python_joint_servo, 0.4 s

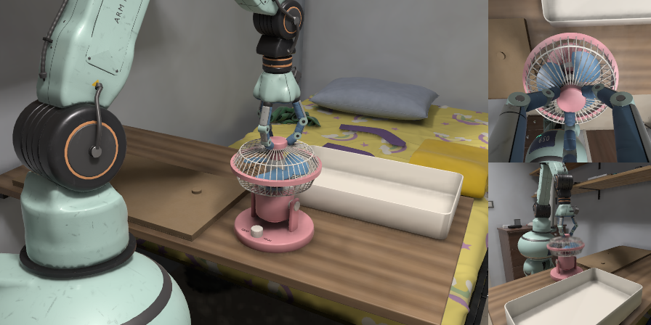R joints 39 18 110 6 47 103, 347 -283 227, 1 -1 -100, -82 -57 0, 38, tips 0 -24 145, 25 14 145, -24 14 145. Torso joints 290. Base. Camera -675 -297 628, 91 7 -41, 8 -100 0
arm.servo_j([0.677, 0.313, 1.913, 0.100, 0.813, 1.794])
arm.gripper.move(0.038)
arm.move_thumb(0.000, -0.024, 0.145)
arm.move_index(0.025, 0.014, 0.145)
arm.move_middle(-0.024, 0.014, 0.145)
torso.move(0.290)
base.move(0.000, 0.000, 0.000)

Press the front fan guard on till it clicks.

arm.servo_j([0.680, 0.303, 1.915, 0.105, 0.820, 1.787])
arm.gripper.move(0.023)
arm.move_thumb(0.000, -0.006, 0.138)
arm.move_index(0.002, 0.000, 0.134)
arm.move_middle(-0.002, 0.001, 0.135)
